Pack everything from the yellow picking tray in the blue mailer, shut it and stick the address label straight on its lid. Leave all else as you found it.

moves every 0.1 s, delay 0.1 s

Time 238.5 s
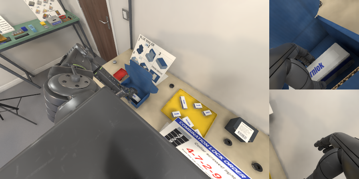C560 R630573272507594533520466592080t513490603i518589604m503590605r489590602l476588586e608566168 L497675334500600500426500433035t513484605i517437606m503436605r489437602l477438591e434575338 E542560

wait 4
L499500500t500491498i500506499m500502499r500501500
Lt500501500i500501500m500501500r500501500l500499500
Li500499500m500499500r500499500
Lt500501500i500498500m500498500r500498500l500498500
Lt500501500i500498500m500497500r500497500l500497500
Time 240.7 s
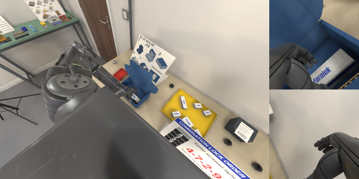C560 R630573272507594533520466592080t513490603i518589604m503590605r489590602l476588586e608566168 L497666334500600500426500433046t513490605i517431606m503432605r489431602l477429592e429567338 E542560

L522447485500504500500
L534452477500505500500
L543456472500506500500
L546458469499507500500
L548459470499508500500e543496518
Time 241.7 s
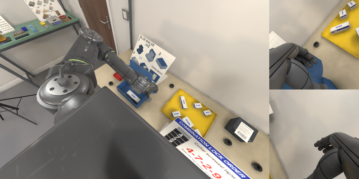C560 R630573272507594533520466592080t513490603i518589604m503590605r489590602l476588586e608566168 L534628318499600500414499448046t513490605i517431606m503432605r489431602l477429592e455559348 E542560

L551486535500508499500e528483504
L546493546500508499500e523486502
L541499552500507499500e521489501
L539501556500507499500e523491500
L535502553500506499500e525493499
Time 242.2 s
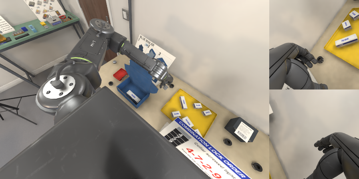C560 R630573272507594533520466592080t513490603i518589604m503590605r489590602l476588586e608565168 L553625334499600500409499458046t513490605i517431606m503432605r489431602l477429592e466553348 E542560

L531501546501505498500e524494498
L522501534501504498500
R498499499
hold
hold
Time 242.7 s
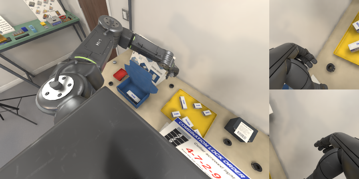C560 R629574272507594533520466592080t513490603i518589604m503590605r489590602l476588586e607565167 L564626349500600499407499464046t513490605i517431606m503432605r489431602l477429592e473551348 E542560

L498500501
hold
hold
B503494494
B508483484
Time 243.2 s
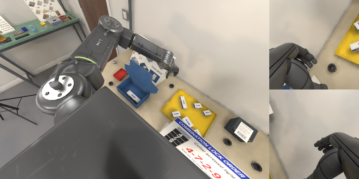C560 R630573272507594533520466592080t513490603i518589604m503590605r489590602l476588586e609565167 L564626349500600500407500464046t513490605i517431606m503432605r489431602l477429592e475552347 E542560

B513472474
B517462465
B521453456
B524447451
B525444448
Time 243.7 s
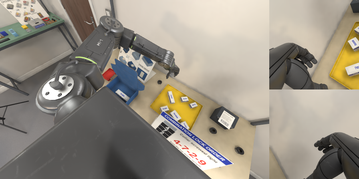C560 R630574272507594533520466592080t513490603i518589604m503590605r489590602l476588586e611565164 L565626349500600500407500464046t513490605i517431606m503432605r489431602l477429592e480552346 E542560

B524444448
B523447450
B521452454
B518459461
B514468470
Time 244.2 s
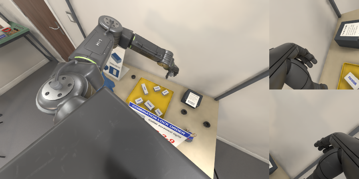C560 R629574272506594534520466592080t513490603i518589604m503590605r489590602l476588586e608565165 L563626349500600500407500464046t513490605i517431606m503432605r489431602l477429592e475552348 E542560

B510479481
B504491492
hold
hold
hold
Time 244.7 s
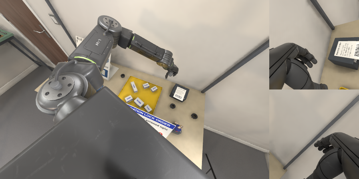C560 R628573273507594533520466592080t513490603i518589604m503590605r489590602l476588586e607565168 L563626350500600500407500464046t513490605i517431606m503432605r489431602l477429592e471552348 E542560

hold
hold
hold
hold
hold
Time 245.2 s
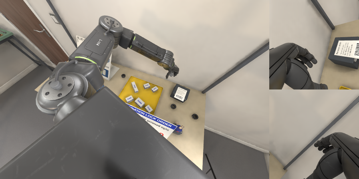C560 R629574272506594533520466592080t513490603i518589604m503590605r489590602l476588586e607565168 L564626349500600500407500464046t513490605i517431606m503432605r489431602l477429592e472552348 E542560

hold
hold
hold
hold
L492505502t500505500i500495500m500495500r500495500l500495500
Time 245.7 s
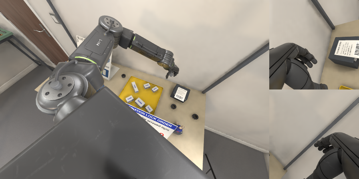C560 R629573272507594533520466592080t513490603i518589604m503590605r489590602l476588586e608565168 L564626349500600500407500464046t513490605i517431606m503432605r489431602l477429592e473552348 E542560

L482513505t500510500i500490500m500489500r500489500l500491498
L471524508t500511500i500489500m500488500r500489500l500491497
L463532511r500492500
L460537512
L458539512
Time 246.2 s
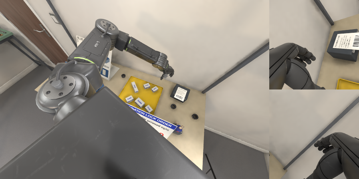C560 R629573272507594533520466592080t513490603i518589604m503590605r489590602l476588586e608565168 L555635352500600500407500464070t513502605i517420606m503419605r489419602l477422590e465557348 E542560

L458540512
L458540512
L458540512e480516495
L459539512500499500500e482515495
L464534511
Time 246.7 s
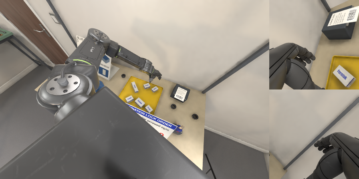C560 R629573272507594533520466592080t513490603i518589604m503590605r489590602l476588586e608565168 L538652358500600500407500464071t513502605i517419606m503419605r489418602l477421590e454564346 E542560

L471527508
L481517505
hold
hold
hold
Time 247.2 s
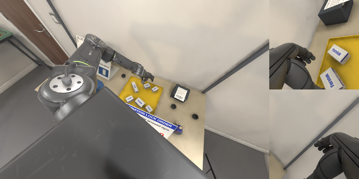C560 R630573272507594533520466592080t513490603i518589604m503590605r489590602l476588586e608566168 L529661361500600500407500463071t513502605i517419606m503419605r489418602l477421590e451567345 E542560

hold
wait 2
L499501499
L499502499
hold
hold
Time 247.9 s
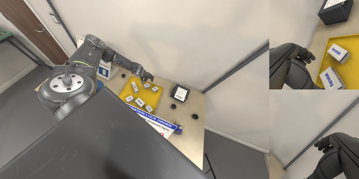C560 R630573272507594533520466592080t513490603i518589604m503590605r489590602l476588586e608566168 L528661361500600500407500463071t513502605i517419606m503419605r489418602l477421590e451568345 E542560

hold
L500507499
L500515499
L500526499
L499532500
L499533499
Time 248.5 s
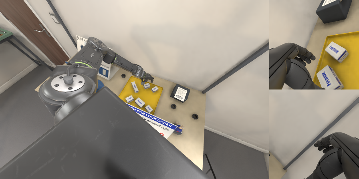C560 R630573272507594533520466592080t513490603i518589604m503590605r489590602l476588586e608566168 L529667361500600500407500463071t513502605i517419606m503419605r489418602l477421590e454573344 E542560

L499531499
L499524499
L499516499
L498509499
hold
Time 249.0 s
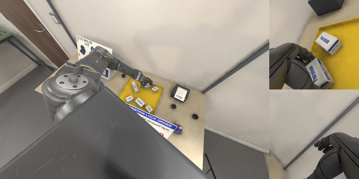C560 R630573272507594533520466592080t513490603i518589604m503590605r489590602l476588586e608565168 L529678361500600500407500463071t513502605i517419606m503419605r489418602l477421590e456581341 E542560

hold
L500499500
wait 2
Lt500495500i500503500m500505500r500505500l499506502
hold
Lm500505500r500505500l500505501
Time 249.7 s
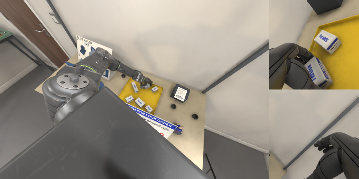C560 R630573272507594533520466592080t513490603i518589604m503590605r489590602l476588586e608566168 L529679361500600500407500463066t513500605i517421606m503421605r489421602l477426592e457581341 E542560

Lt500496500i500503500m500505500r500505500l500501499
Lt500496500m500505500r500505500l499500499
Lt500496500i500503500m500505500r500505500l499498499
Lt500496500i500503500m500505500r500505500l499498498
Lt500496500m500505500r500505500
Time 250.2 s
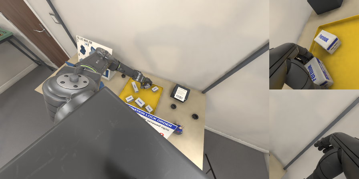C560 R630573272507594533520466592080t513490603i518589604m503590605r489590602l476588586e608565168 L529679361500600500407500463055t513494605i517425606m503428605r489428602l478432593e457581341 E542560

Lt499501500i500503500m500499500r500501500l499495499
Lm500499500r500499500l500494499
Li500503500
hold
Li500503500
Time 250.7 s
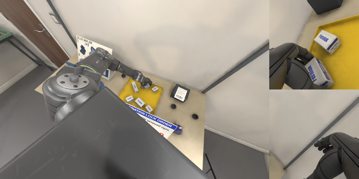C560 R630573272507594533520466592080t513490603i518589604m503590605r489590602l476588586e608565168 L529679361500600500407500463054t513496605i517429606m503429605r489429602l478428592e457581341 E542560

L499499499t500497500i500500499m500501500l499497499
L499494499t501489500i500503500m500503500r500501500
L499484499t501482499i500506500m500505500r500502500l499497499
L499471499t501482498i500509499m500505499
L498459499t500482498i500511499m500507499r500503500
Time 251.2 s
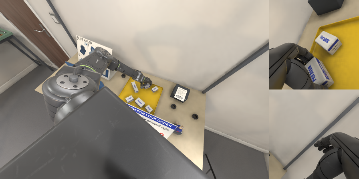C560 R630573272507594533520466592080t513490603i518589604m503590605r489590602l476588586e608565168 L529676361500600500407500463051t513492605i517429606m503429606r489429602l478427592e455578342 E542560

L496451497500501500500i500512499m501508499
L492446495i500511499e482458509
L487444493500503500500
L483443490499504500500
L479442488499504501500
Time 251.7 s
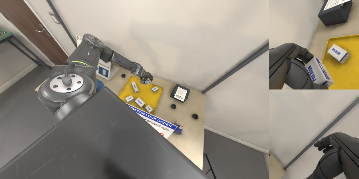C560 R630573272506594533520466592080t513490603i518589604m503590605r489590602l476588586e608565168 L526654360500600501406501465050t513493605i518430605m504430606r489430602l478427592e445561345 E542560

L478442487499504501500e463466492
L477442486499505500500e457475486
L477442486499505500500e456481482
L476441486499505500500
L477441486499505501500
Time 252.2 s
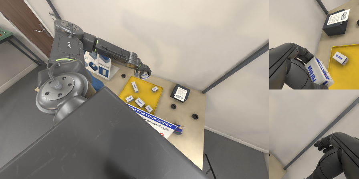C560 R630573272506594533520466592080t513490603i518589604m503590605r489590602l476588586e608566168 L517630355500600501404501471050t513493605i518430605m504430606r489430602l478427592e427550340 E542560

L477441486499505501500
L477442486499506500500
L477442487499506500500
L477441487499505500500
L478446488499505501500
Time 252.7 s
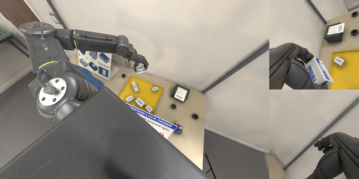C560 R630573272506594533520466592080t513490603i518589604m503590605r489590602l476588586e608566168 L508605350500600500403500478050t513493605i518430605m504430606r489430602l477426592e412549329 E542560

L481454489500504501500
L486467492500503500500
L492481495
L497492498499501500500
L499497499
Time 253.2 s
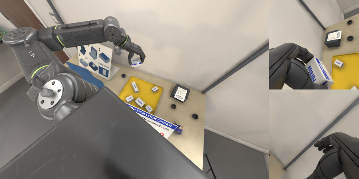C560 R630573273507594533520466592080t513490603i518589604m503590605r489590602l476588586e608566168 L502590347500600501402500482050t513493605i518430605m504430606r489430602l477426592e407550324 E542560

hold
hold
Lm499506499r501503500 B500501501
B497506506
B491516515
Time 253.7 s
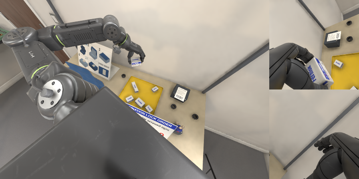C560 R630574273506594533520466592080t513490603i518589604m503590605r489590602l476588586e607566169 L502590347500600500402500482050t513493605i518430605m503430606r489430602l477426592e405550324 E542560

B484527526
B478537536
B474545544
B471550549
B468553552
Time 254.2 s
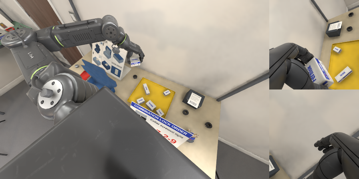C560 R629573273507594533520466592080t513490603i518589604m503590605r489590602l476588586e605565171 L501590347500600500402500482050t513493605i517430605m503430606r490430602l477426592e400550323 E542560

B468553552
B470550549
B474544544
B478537537
B483529528
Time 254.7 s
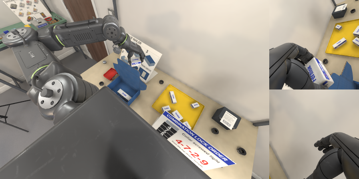C560 R630573272507594533520466592080t513490603i518589604m503590605r489590602l476588586e609566169 L502590347500600500402500482050t513493605i517430605m503430606r490430602l477426592e406550323 E542560

B490518517
hold
hold
hold
hold
